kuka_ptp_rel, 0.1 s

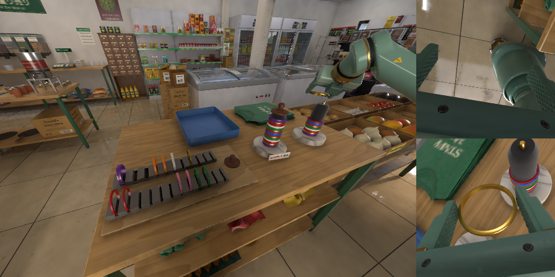R joints 132 78 -92 85 -146 91 24, 591 -627 268, 61 -44 -66, -67 -73 -14, 70. L joints 168 68 -129 109 164 -130 84, 433 378 230, -1 0 -100, 0 -100 0, 110. Torso joints 190. Base. Head -20 34. Camera 219 -30 420, 78 -28 -56, -34 -94 0

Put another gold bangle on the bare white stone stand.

R: PTP_REL {A1 -2.55, A2 0.41, A3 0.34, A4 -3.18, A5 1.76, A6 -7.48, A7 -0.73}
R: GRIP(60.5)
